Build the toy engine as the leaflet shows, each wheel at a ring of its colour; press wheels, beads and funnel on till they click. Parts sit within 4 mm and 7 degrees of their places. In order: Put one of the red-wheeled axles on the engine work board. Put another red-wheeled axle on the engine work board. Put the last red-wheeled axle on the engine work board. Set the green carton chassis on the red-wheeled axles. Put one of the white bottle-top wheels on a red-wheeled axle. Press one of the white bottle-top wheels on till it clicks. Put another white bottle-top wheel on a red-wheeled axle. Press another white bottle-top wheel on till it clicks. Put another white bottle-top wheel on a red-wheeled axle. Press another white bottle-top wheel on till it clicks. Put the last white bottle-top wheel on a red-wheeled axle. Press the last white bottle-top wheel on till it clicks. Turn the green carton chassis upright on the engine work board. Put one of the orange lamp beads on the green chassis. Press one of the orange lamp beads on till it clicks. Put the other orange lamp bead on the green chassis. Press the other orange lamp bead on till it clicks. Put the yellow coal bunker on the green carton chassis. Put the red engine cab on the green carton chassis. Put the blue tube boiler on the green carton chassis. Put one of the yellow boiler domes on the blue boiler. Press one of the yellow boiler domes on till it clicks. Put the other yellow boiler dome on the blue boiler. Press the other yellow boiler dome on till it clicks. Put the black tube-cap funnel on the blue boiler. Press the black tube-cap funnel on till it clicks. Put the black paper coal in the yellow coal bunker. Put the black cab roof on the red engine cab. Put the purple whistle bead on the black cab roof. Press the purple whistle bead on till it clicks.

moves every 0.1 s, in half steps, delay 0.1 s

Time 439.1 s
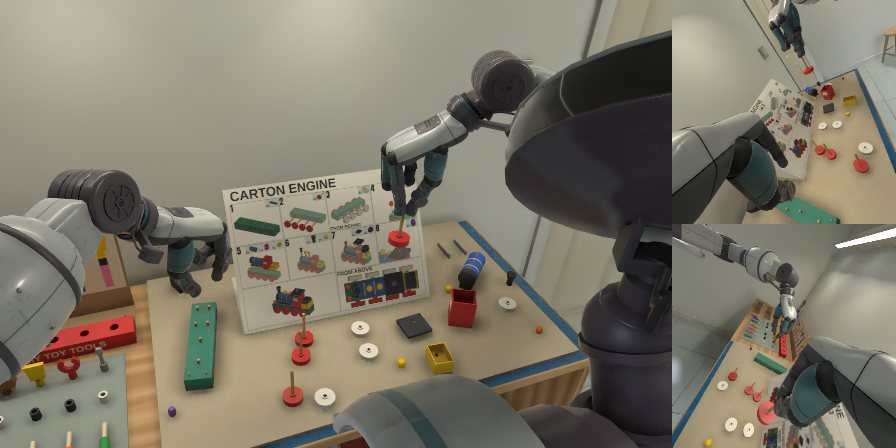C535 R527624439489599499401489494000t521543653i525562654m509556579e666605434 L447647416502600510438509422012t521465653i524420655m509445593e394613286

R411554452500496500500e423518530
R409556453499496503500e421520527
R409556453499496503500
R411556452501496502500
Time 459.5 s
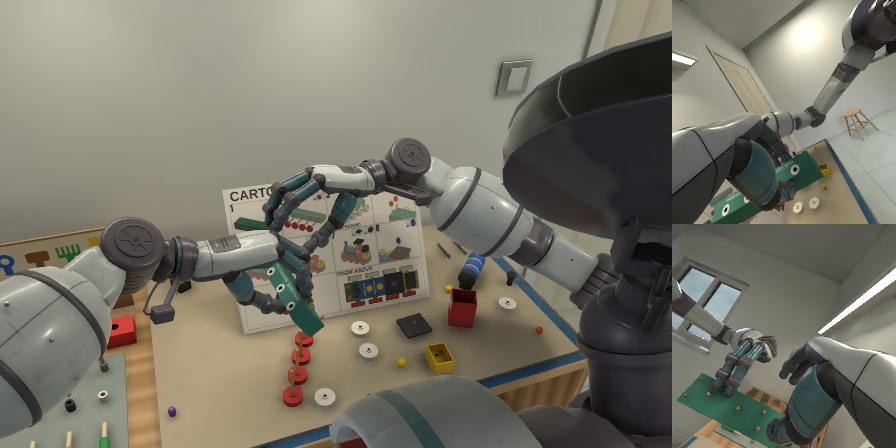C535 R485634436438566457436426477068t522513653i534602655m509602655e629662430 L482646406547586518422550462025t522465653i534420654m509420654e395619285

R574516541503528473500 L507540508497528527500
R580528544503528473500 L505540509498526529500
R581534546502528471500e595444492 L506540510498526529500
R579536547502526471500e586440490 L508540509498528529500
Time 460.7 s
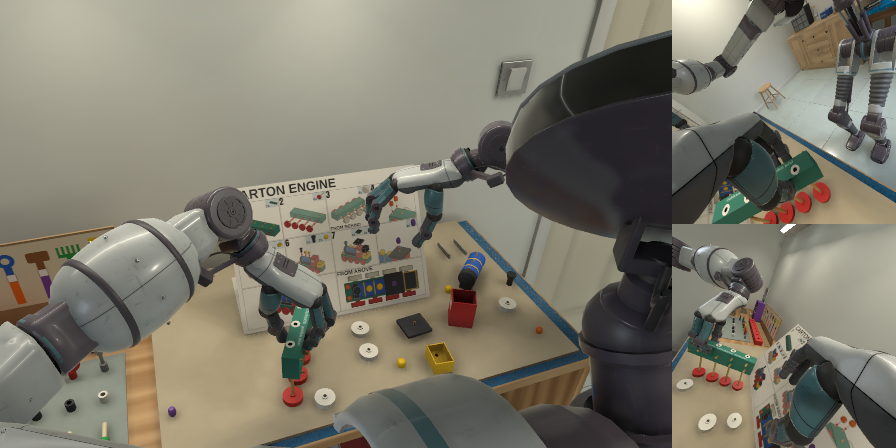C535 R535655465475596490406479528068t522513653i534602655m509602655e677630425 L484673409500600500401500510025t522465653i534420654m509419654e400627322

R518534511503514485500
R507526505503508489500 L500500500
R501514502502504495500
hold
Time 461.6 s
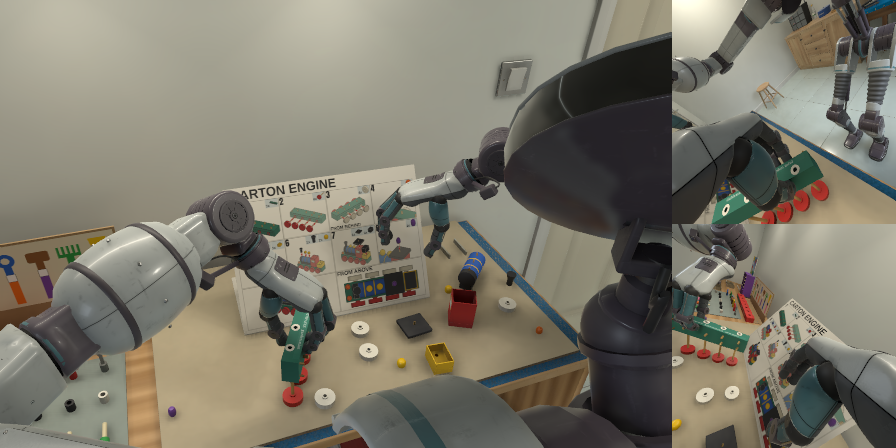C535 R539662467484598493408488537068t522513653i534602655m509602655e677629425 L484674409500600500400500510025t522465653i534420654m509419654e400627322

L500506500502496499500
hold
hold
hold
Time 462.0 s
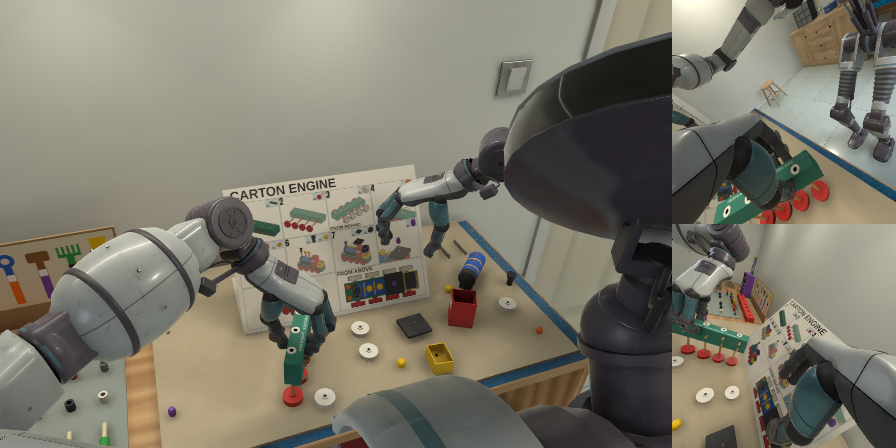C535 R539662467484598493408488537068t522513653i534602655m509602655e677629425 L484675410501600501400501507025t522465653i534420654m509420655e400628321

L500500500502500499500
L500500500504502500500
L500504500
L500506500
L500508500
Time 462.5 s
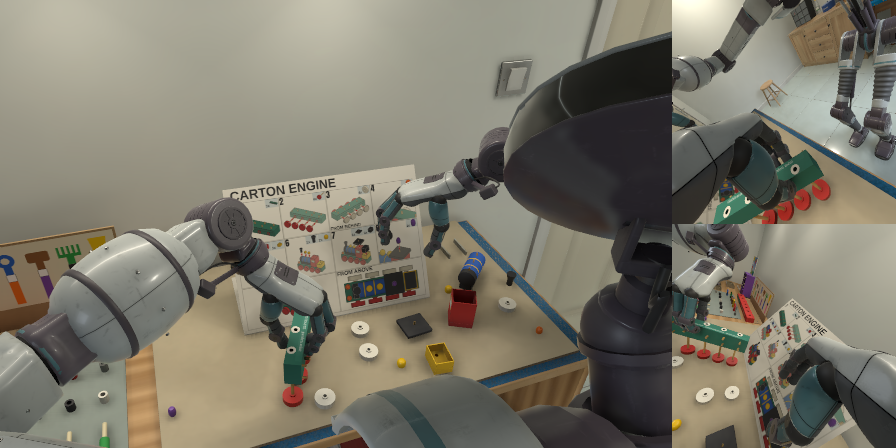C535 R539662467484598493408488537068t522513653i534602655m509602655e677629425 L484676410501600504400501508025t522465653i534420654m509420655e400628320

L500510500
L500514500
L500516500
L500520500e500498500
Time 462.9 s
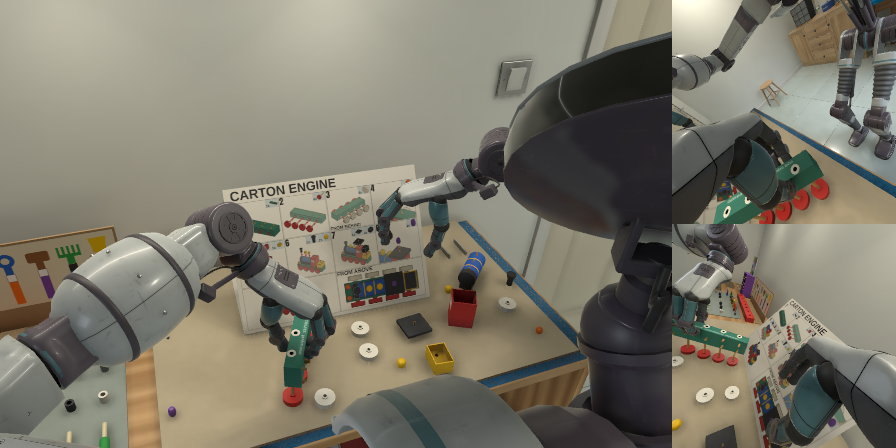C535 R539662467484598493408488537068t522513653i534602655m509602655e677629425 L484678410501600503400501508025t522465653i534420654m509420655e400629320

L500524500
L500526500
L500528500
L500526500
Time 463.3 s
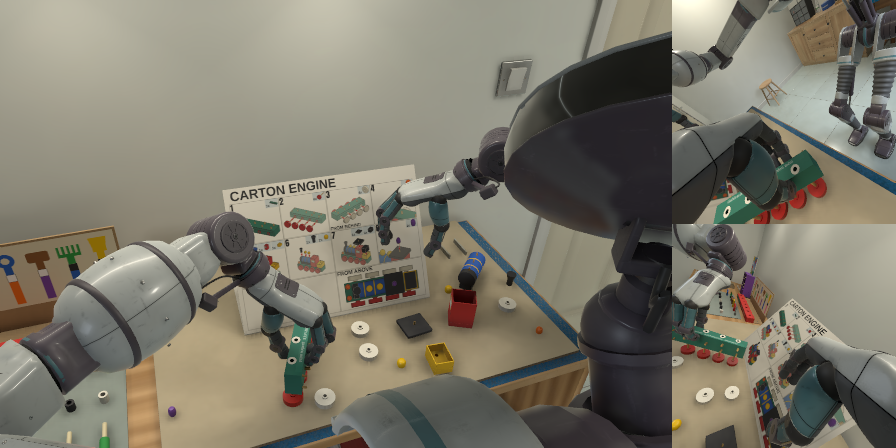C535 R539662467484598493408488537068t522513653i534602655m509602655e677629425 L484683410501600503400501508025t522465653i534420654m509420655e400630320

L500526500
L500526500
L500526500t500489497
L500520500500500500500
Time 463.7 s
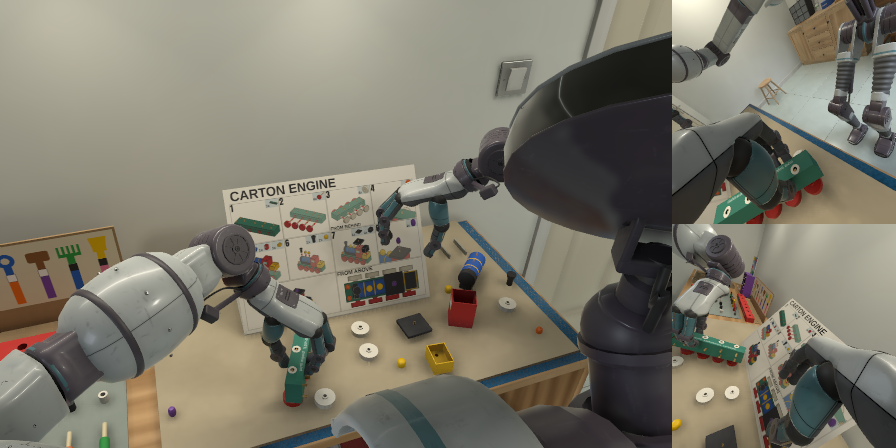C535 R539662467484598493408488537068t522513653i534602655m509602655e677629425 L484689410501600503400501508025t522465653i534420654m509420655e401633319

L500512500
hold
L502502499
hold
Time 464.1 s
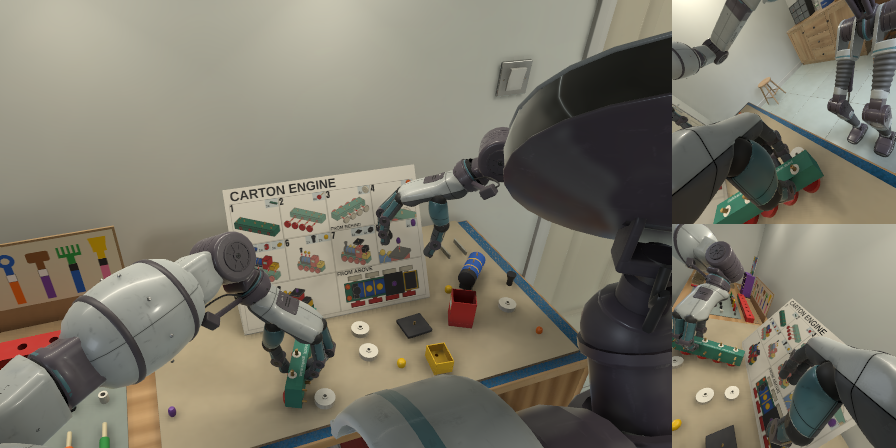C535 R539662467484598493408488537068t522513653i534602655m509602655e677629425 L484691410501600503400501508025t522465653i534420654m509419655e401633319

hold
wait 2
Rt500497501i499505501m499494498
Rt500489501i495514501m498478487
Rt500480500i493520500m498461466
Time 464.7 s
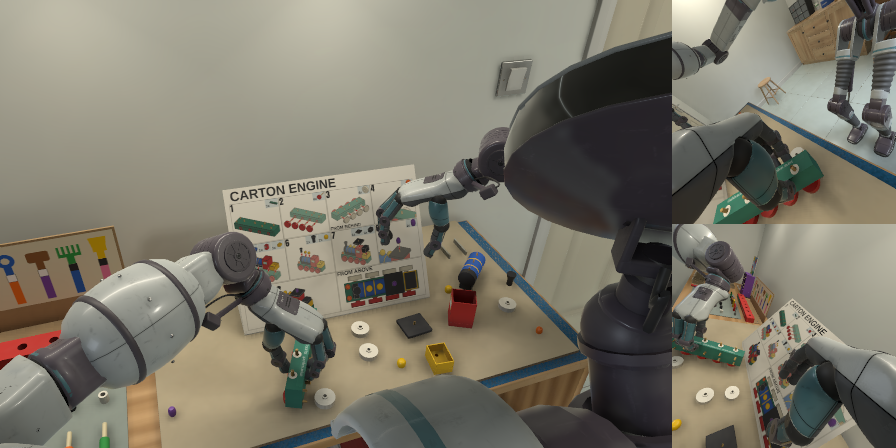C535 R539662467484598493408488537069t521513653i534603655m509601654e677629425 L485691410501600503400501508025t522465653i534420654m509420655e401634319

Rt500477498i492517499m500460452
Rt500483498i492514497m501475454
hold
hold
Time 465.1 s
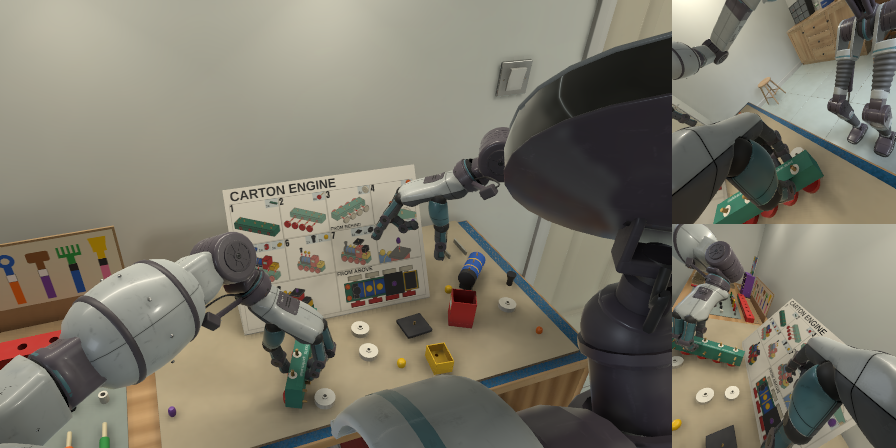C535 R539662467484598493408488537083t521487652i523627654m508555600e677629425 L485691410501600503400501508025t522465653i534420654m509420655e401634319

Rm500500496
hold
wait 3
Rt500505502i500493502 Lt501491498i499504499m500504498
Rt500509502i500489502 Lt500497499i500502499m500502499
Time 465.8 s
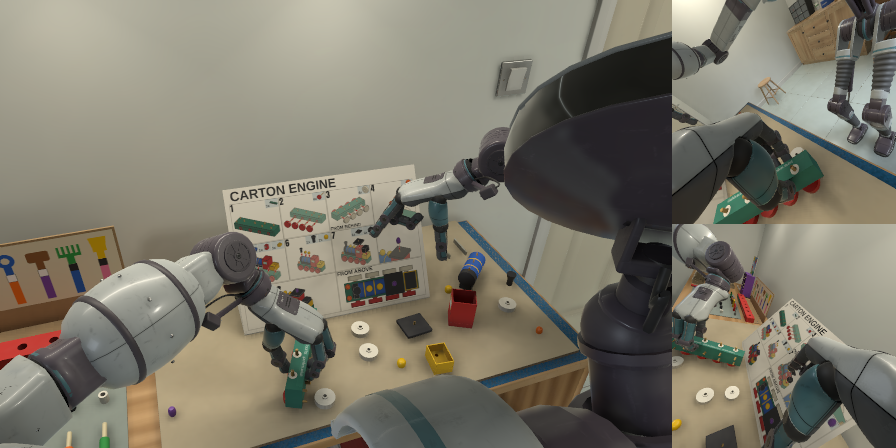C535 R539662467484598493408488537085t521486652i522629653m508554593e677629425 L485691410501600503400501508025t522465653i534420654m509419655e401634319

Rt500511501i500487501 Lt500501500i500499500m500499500
Rt500511500i500489500
Rt500508500i500490500 Li500499500m500499500
Ri500490500 Lt500501500i500499500m500499500
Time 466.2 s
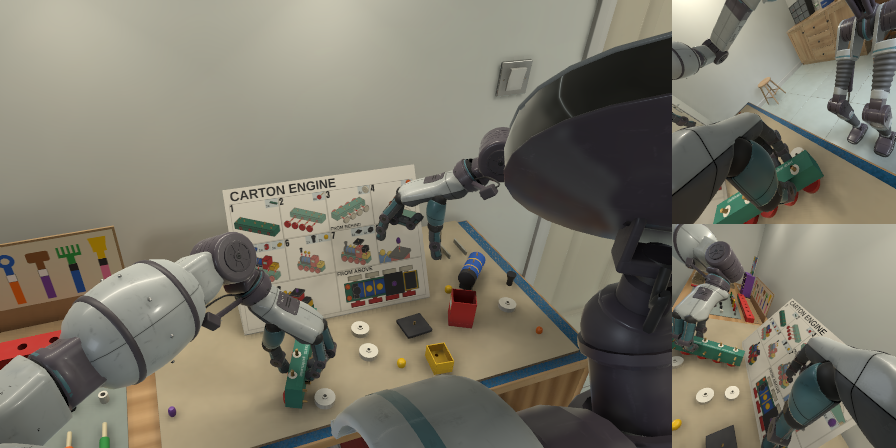C535 R539662467484598493408488537061t522501655i522612655m508554593e677629425 L485692410501600503400501508028t522467653i534419654m509418655e401634319

Rt500502498i500489500 Lt500502500i500497500m500497500
Rt500505499i500489500 Lt500507500i500492500m500493500
Rt500509500i500490500 Lt500509500i500491500m500491500
Rt500511500i500495500 Lt500506500
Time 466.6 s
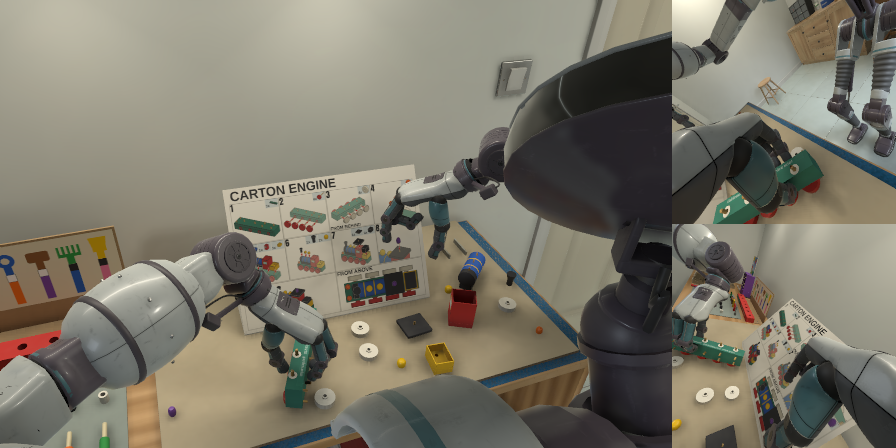C535 R539662467484598493408488537050t522506653i522598655m508554593e677629425 L485692410501600503400501508040t521473653i534412654m509412655e401634319

Rt500511500i500497500
Rt500511500
Rt500501500i500495500m500500499
Rt500499500i500499500m500500499
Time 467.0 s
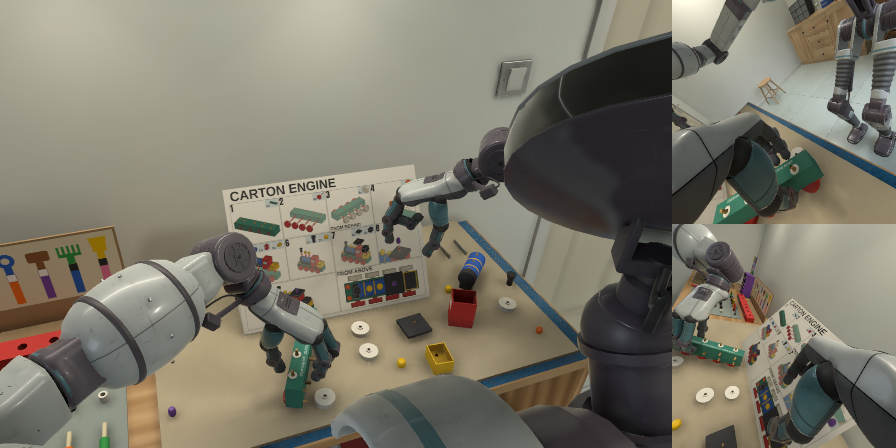C535 R539662467484598493408488537037t522518653i522596655m508554593e677629425 L485692410501600503400501508046t521475653i534409654m509408655e401634319

Rt500501500m501500500
Rt500502500i499500500m500500501
R500502500t500507499i500495499m500500499 L500498500
R496508493501502497500t500502500i500501500m499500500 L500490500
R490518483t500502500i500502500 L498478501
R481532467502504495500m500500501 L494460501500498500500
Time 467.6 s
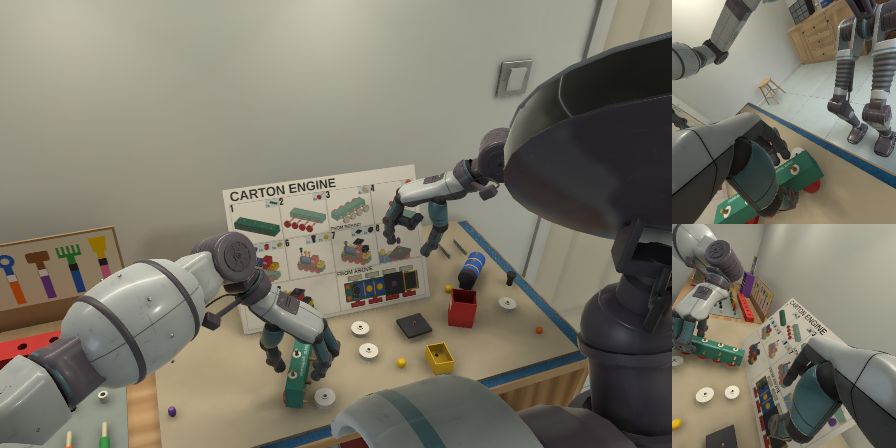C535 R538663467485599493408488538032t521521653i522593654m508554592e677629425 L485690410501600503400501507046t521476653i534409654m509408655e401633319

R473546453502508492500 L487446501500494500500
R465562439504510491500 L466434505502484499500e487462477
R461572430505512488500 L445426508502474499500
R458576425505512488500 L427422509503468498500
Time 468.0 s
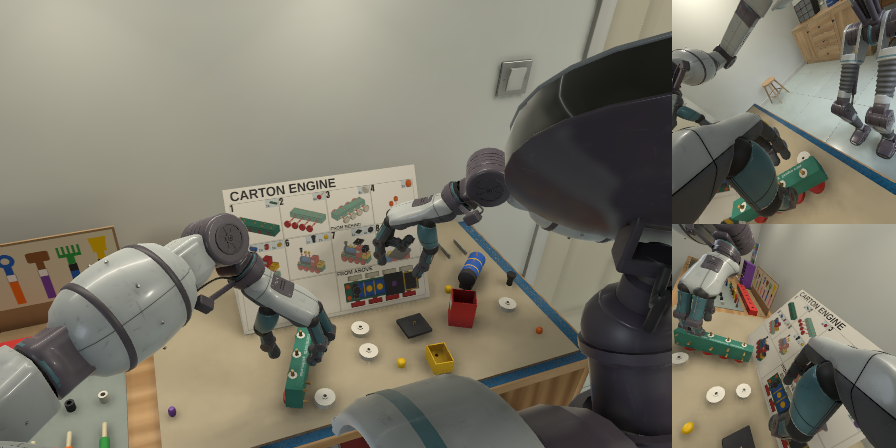C535 R533672458489599495409492542034t521521653i522595655m508554593e674632426 L481680410501600504400501502046t521475653i534409654m509408655e399629317

R458576425505512488500 L420422509503464498500
R462572434504512491500e452542509 L415422512503460498500
R469562446504510491500 L415422512503460498500
R479550463503506494500 L419422511503462498500
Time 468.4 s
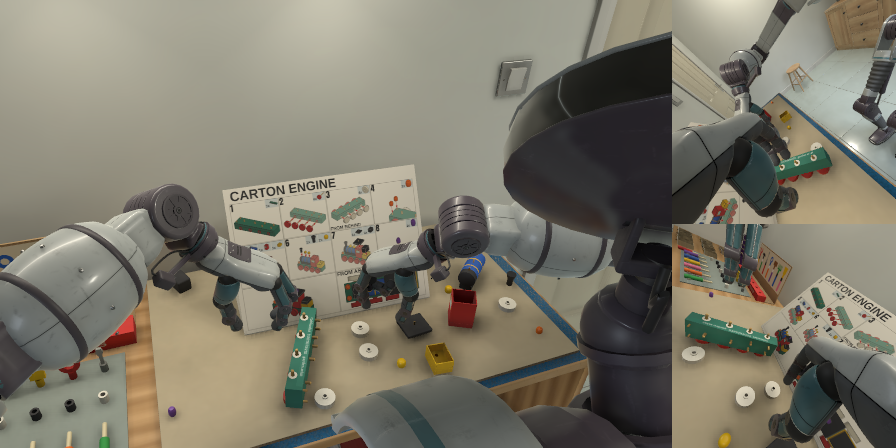C535 R525688443497600499413498550034t521521653i522595655m508554593e664642428 L465664413501600506403502476046t521475653i534409654m509408655e396620305

R488536475502504496500 L423428509503464498500
R494520490 L439442509502472499500
R498510497 L459460505502480499500
L480482505
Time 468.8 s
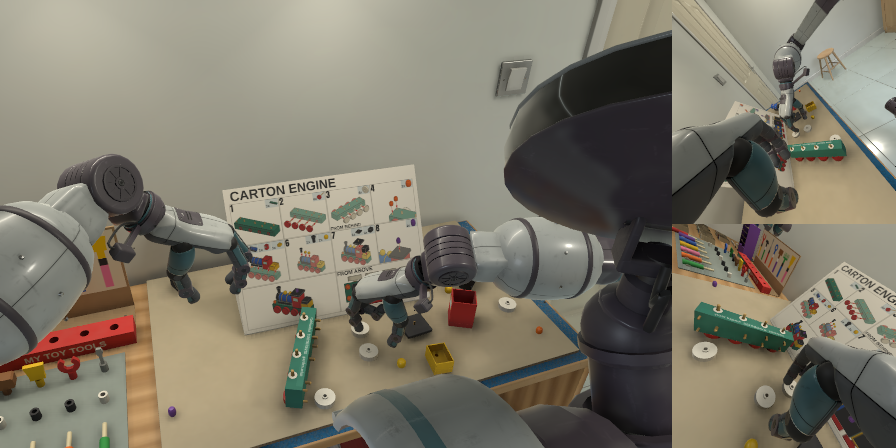C535 R522696438500600501415500553034t521521653i522595655m508554593e659647428 L449649415501600508412505452046t521475653i534409654m509408655e394614295

L492496502
hold
hold
R497504495 L502500499
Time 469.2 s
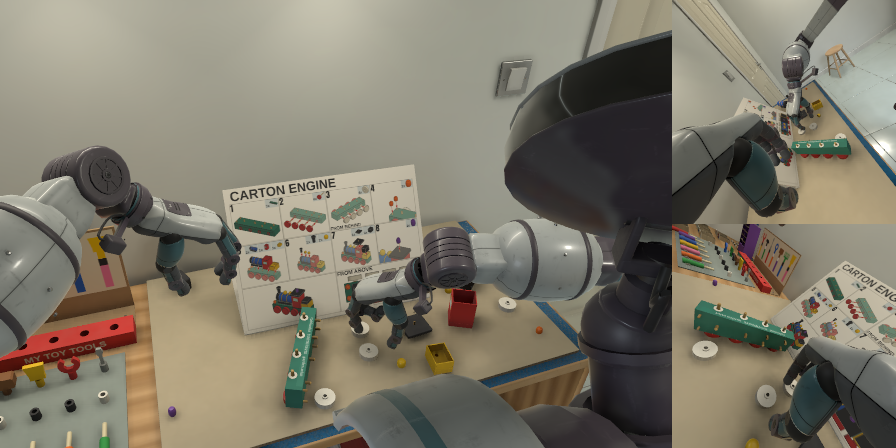C535 R522696438500600500415500553034t521521653i522595655m508554593e659647428 L446646415501600509414505449046t521475653i534409654m509408655e394614294

R494510490 Le499490498
R491516484
R489518481 L500498500500498500500
R489518481500498500500 L500500500
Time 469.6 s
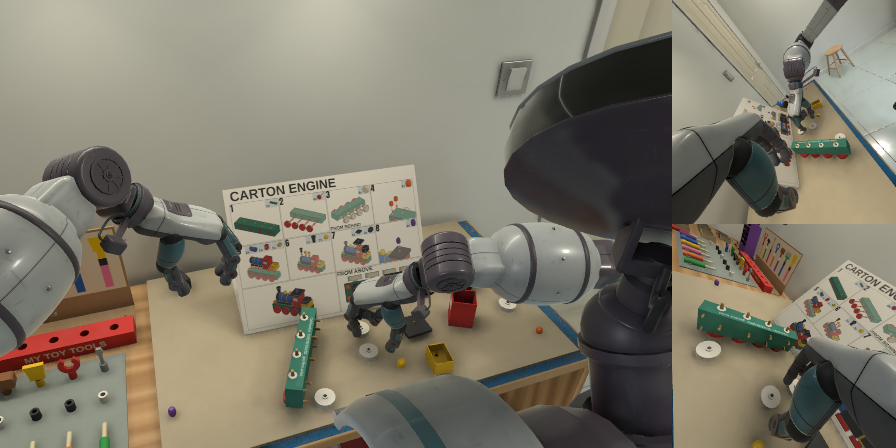C535 R521698436500600500415500553034t521521653i522595655m508554593e658649428 L446646415500600509414505449046t521475653i534409654m509408655e394612294

R492516486
R496512493
R498508497
hold
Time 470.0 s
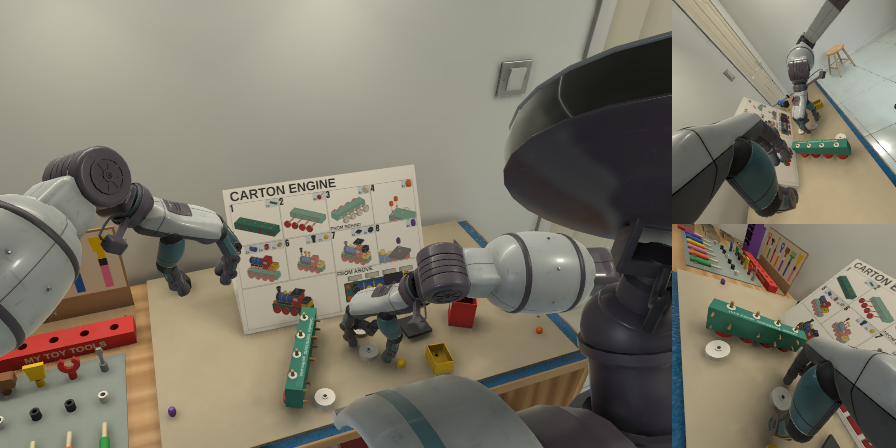C535 R519701433500600500415500552034t521521653i522595655m508554593e656651428 L446646415500600509415505448046t521475653i534409654m509408655e394612294

hold
hold
R500500500
hold
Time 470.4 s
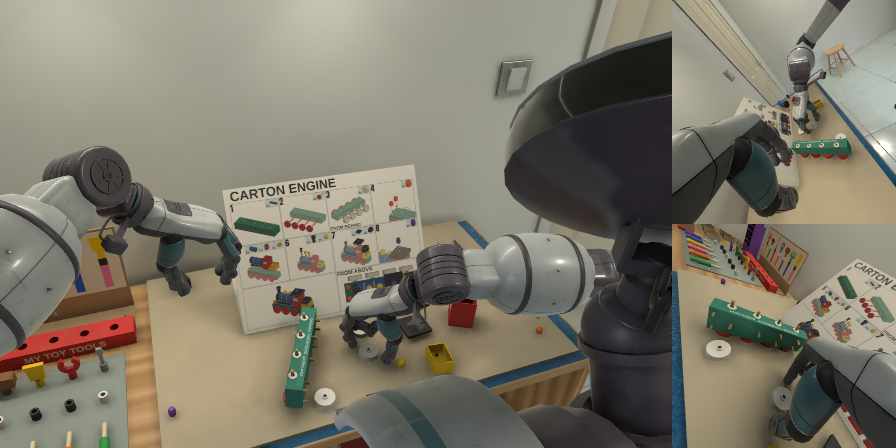C535 R519702433500600500415499552034t521521653i521595655m508554593e656652428 L446646415500600509415505448046t521475653i534409654m509408655e394612294

hold
hold
Lt500501501i499498501m500501499
Lt500509502i497488503m499512493
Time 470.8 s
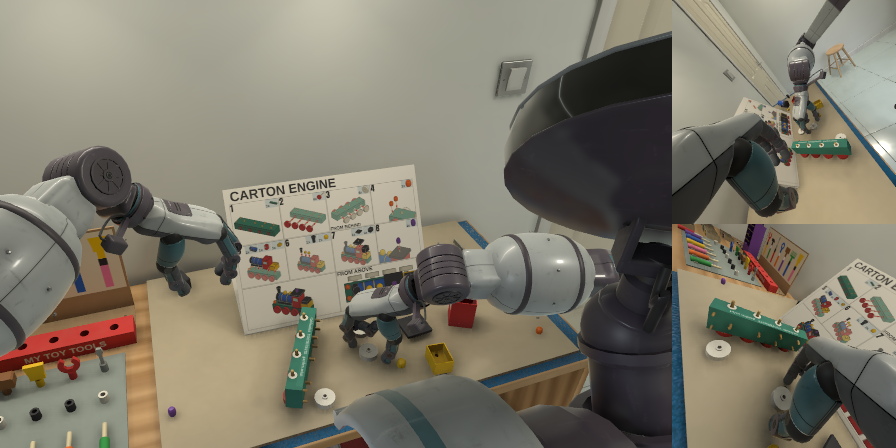C535 R519702433500600500415500552034t521521653i521595655m508554593e656652428 L446646415500600509415505448046t521475653i534409654m509408655e394612294

Lt500522502i495478502m498527475
Lt500530499i491473499m499534453
Lt500529497i491474496m501524448
Li493483496m501509466
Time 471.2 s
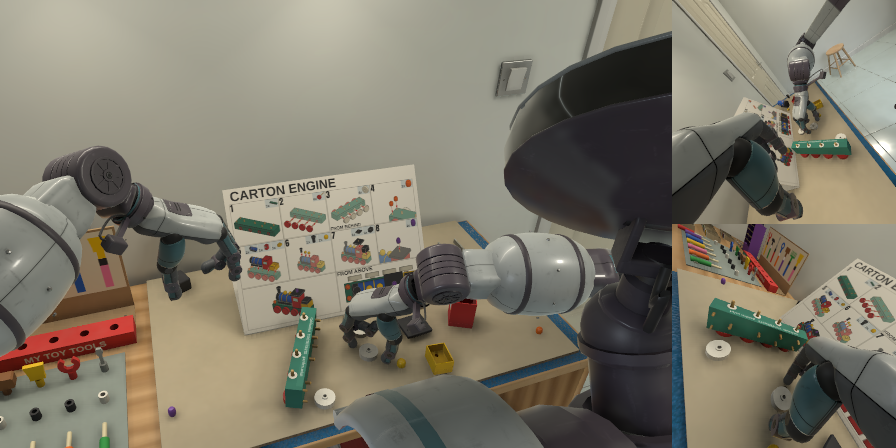C535 R519702433500600500415500552034t521521653i521595655m508554593e656652428 L446646415500600509415505448067t521500655i527383656m507441618e394612294

Lm501501486
Ri500499500 Lm500500496
hold
Rt500504500i500497500 Lt500492501i499503501
Rt500505500i500495500 Lt500489501i499507501
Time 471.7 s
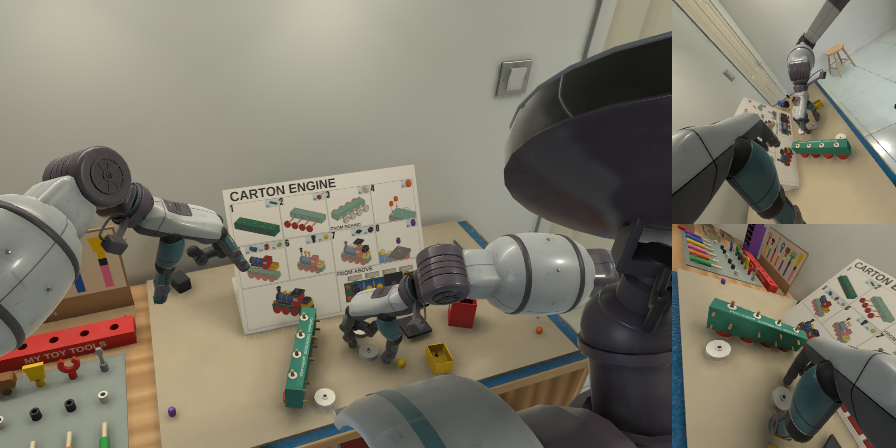C535 R519702433500600500415500552033t521521653i522595655m508554593e656652428 L446646415500600509415505448085t521513652i522371653m508445594e394612294

Rt500505500 Lt500487501i500510502
Rt500504500i501495500 Lt500489500i500510501
Rt500504500i501495500 Lt500489500i500510500
Ri501495500 Lt500489500i500511500
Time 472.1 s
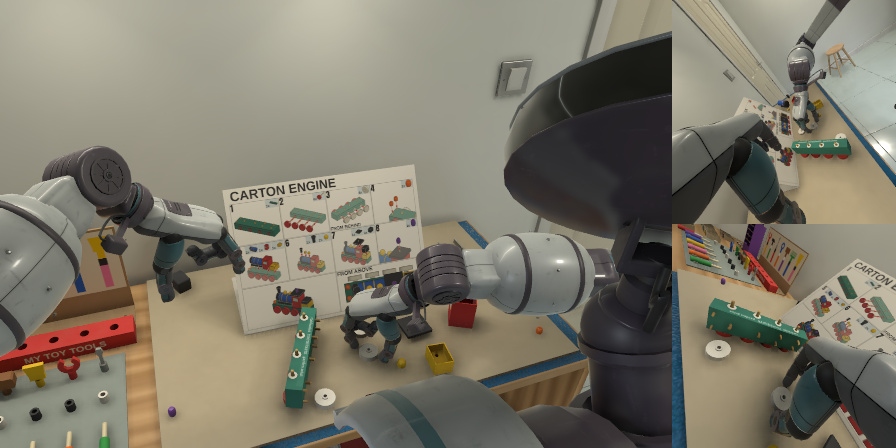C535 R519702433500600500415500552026t522526653i522590655m509554593e656652428 L446646415500600509415505448063t521498653i521383655m508445594e394612294

Rt499504500i500495500 Lt500489500i500510500
Rt500504500i500495500 Lt500488500i500510500
Rt500504500i500495500 Lt500491500i500510500
Rt500499500i500499500 Lt500497500i500509500
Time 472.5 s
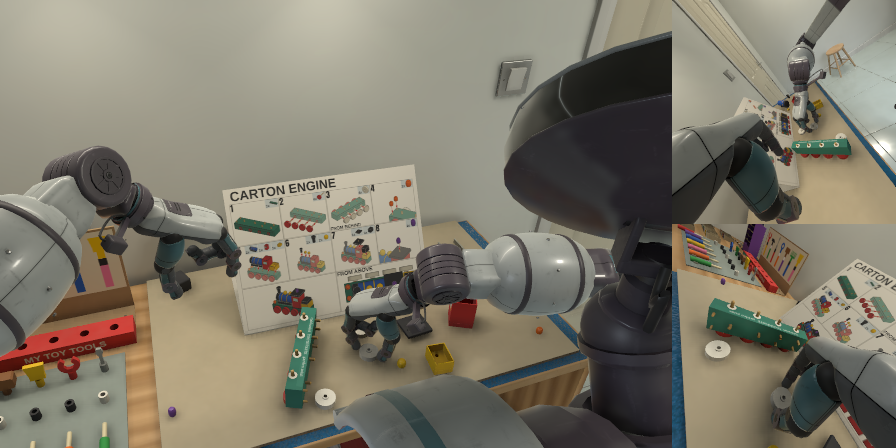C535 R519702433500600500415500552020t521530653i522587655m509554593e656652428 L446646415500600509415505448046t521486653i521394655m508445594e394612294

Rt500503499i500495499m500500499 Lt500498500i500504500
Rt500507498i501492498m500499496 Lt500501500m500500499
Lt500496500i500504500m500500498
Rt501507499m500500496 Lt500501500i500502500m500500499
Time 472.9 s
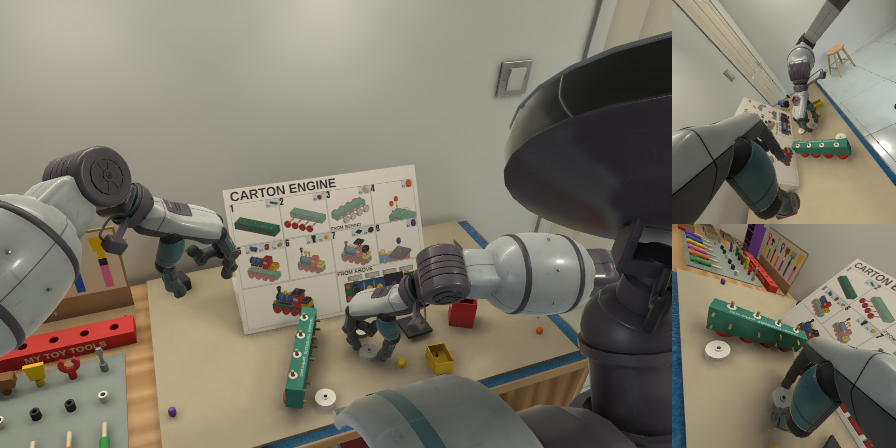C535 R519702433500600500415500552019t521531653i522585655m509554592e656652428 L446646415500600509415505448038t521482653i521402655m508445593e394612294

Rm500500496 Lt500499500i500502500
Rm500500496 Lm500500501
R500496500m500500496 L500496504501500497500
R500488500497502499500 L505490513502498492500
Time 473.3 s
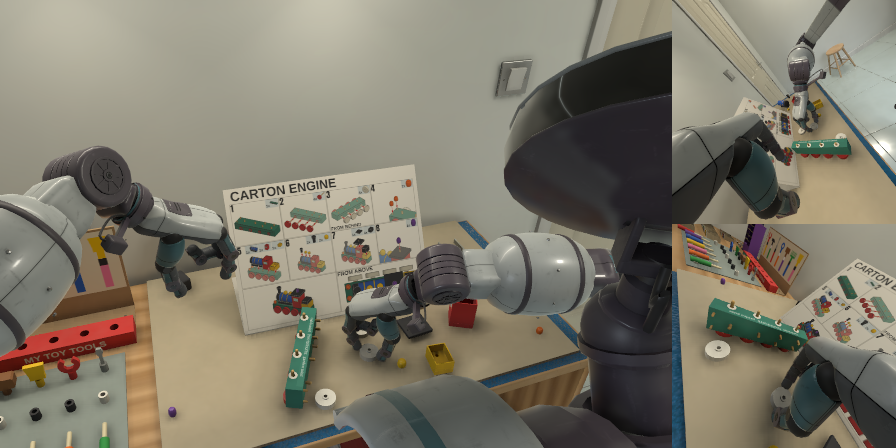C535 R519702433500600500415500552018t521531653i523585655m509554586e656652428 L446646415501600509415505448036t521481653i522404655m508445592e394612294

R501476502494504501500m500500496e504482507 L510480526504496482500
R501462502489506504500 L516470539506494474500
R500450504483508507500m500500496 L520462551508492466500
R501438506476512511500 L522458554509490463500
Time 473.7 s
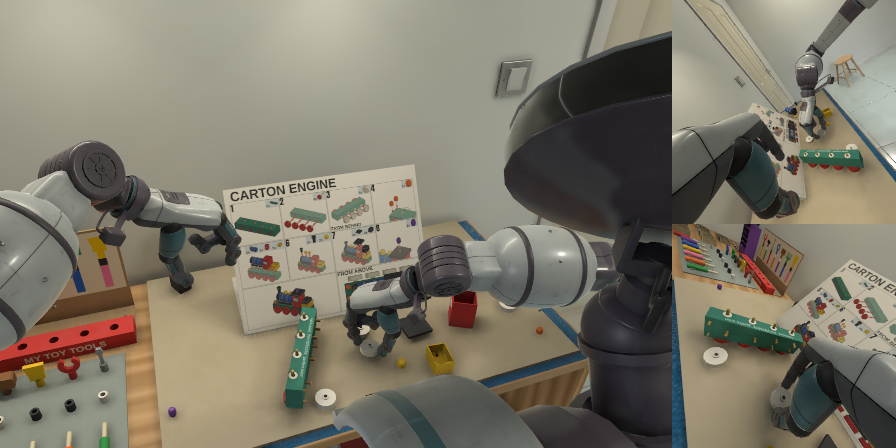C535 R519697433498600496416501555018t521531653i523584655m509554582e657649429 L449642421512599512417516446035t521481653i522404655m508445593e394614297

R500432512471514514500m500501498 L522458554509490463500
R497432515468516513500 L522458554509490463500
R492434523467518514500e511480503 L523460556511490462500
R489436529467518514500 L523460556511490462500
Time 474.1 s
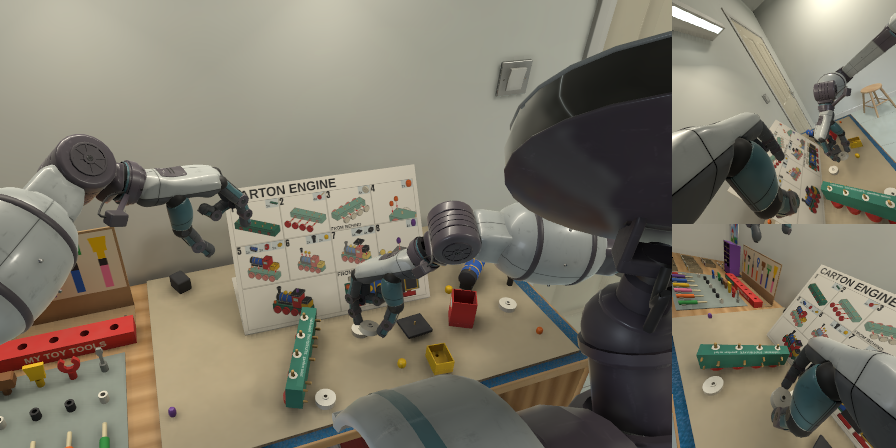C535 R518683434488597478422505562018t521531653i523584655m509555579e660645429 L455633432536591519429540442035t521481653i522404655m508445593e395618303

R486440536468518516500 L523460556510490460500
R483444539468516516500 L524460555510490460500
R481444543467516514500 L524462555511488462500
R479444544467518514500 L527462556511488462500
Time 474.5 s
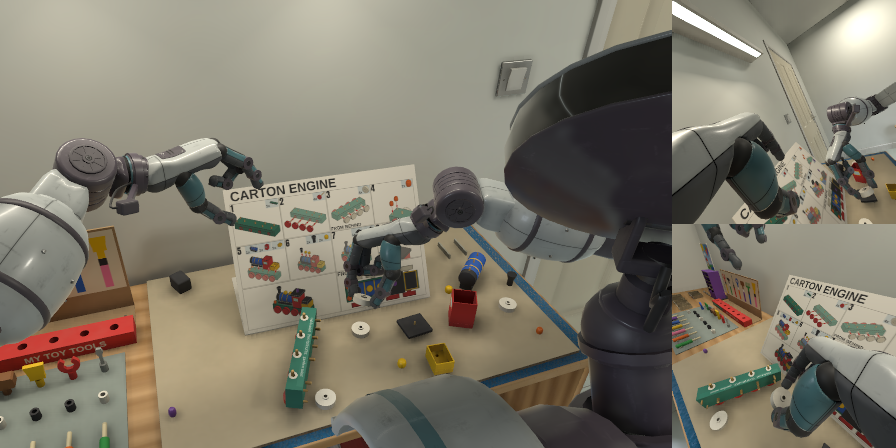C535 R514668441472585456430513570018t521531653i523584655m509555579e659643430 L461622446561574528450564441035t521481653i522404655m508445593e398626311

R480444541468518516500 L527462556510490460500e524570542
R482446540468518516500 L526462554510490460500e535592549
R482446540468518516500 L527464556510490460500e544600553
R480446541468518516500 L527462556511490462500e553602557
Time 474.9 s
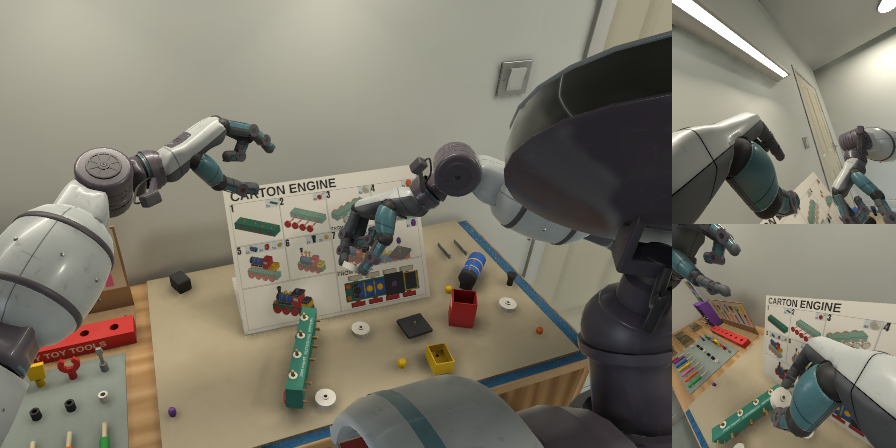C535 R510656449457569442437524574018t521531653i523584655m509555579e657644431 L467613458576553537474578443035t521481653i522404655m508445593e404642321

R482448540467518514500 L529464555509490463500e562602561
R482448540467518514500 L530468552509490463500e567596561
R481446539468518516500 L531474547508492470500e557572553
R480448537468518516500 L530486536507494480500
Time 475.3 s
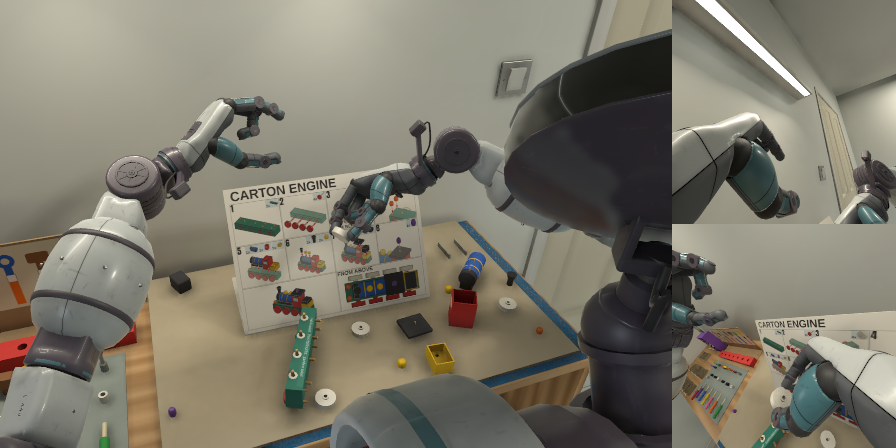C535 R506645457444550434443534575018t521531653i523584655m509555579e654644432 L473605468584532544496584446035t521481653i522404655m508445593e414657330

R480444537468518516500e484500504 L522492522503496489500
R480446537467516514500 L513498511
R480446537468518516500 L505498502
R479450535467518514500
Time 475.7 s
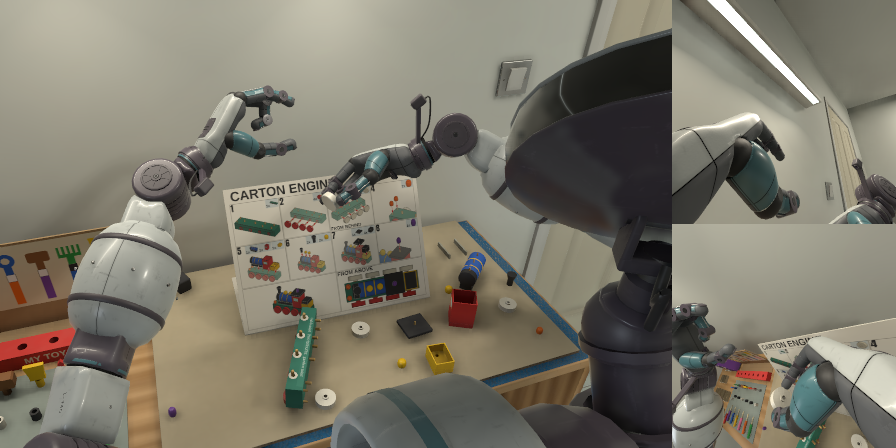C535 R500631466430524433448547571018t521531653i523584655m509555579e648645433 L478603474585523547506585448035t521481653i522404655m508445593e420663336

R480448534467518514500
R480444537468518516500
R480448534468518516500
R479448532467518514500 L500500500
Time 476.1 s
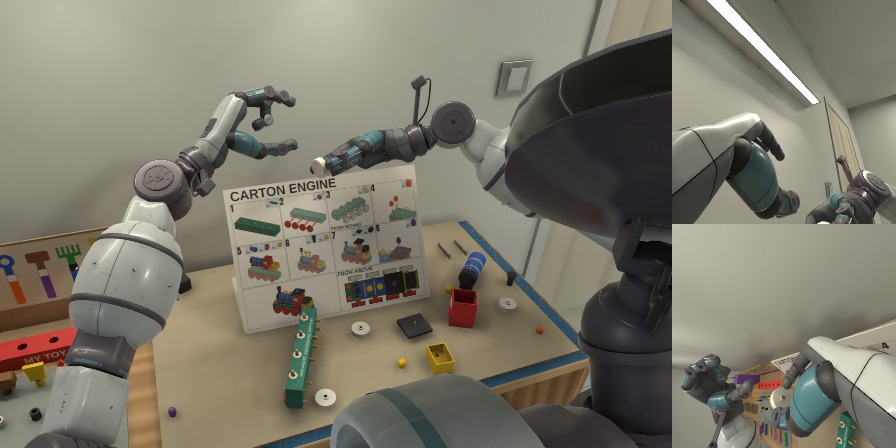C535 R496620473421503438451556566018t521531653i523584655m509555579e645646434 L478603474585523547506585448035t521481653i522404655m508445593e420663336

R480452530470516512500e486494508
R483460526475514512500e490494506
R487470521480512509500
R492478514486508508500
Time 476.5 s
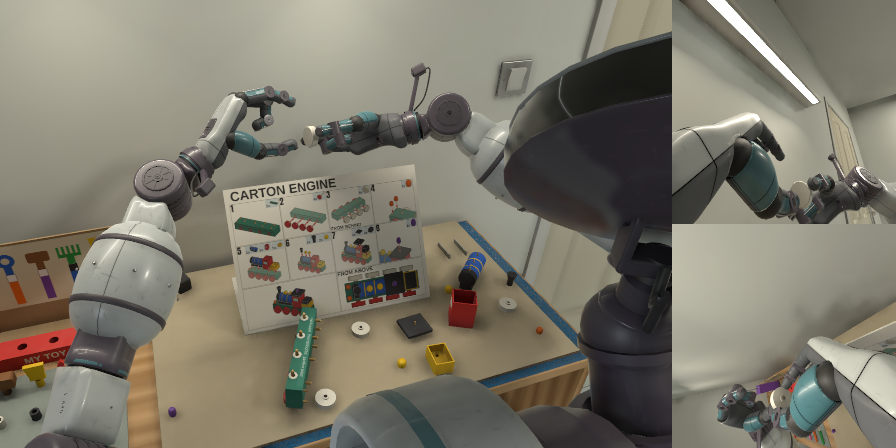C535 R492609480416483449452565558018t521531653i523584655m509555579e641646435 L478603474585523547506585448035t521481653i522404655m508445593e419663336

R495486507491506505500
R498494504
hold
hold
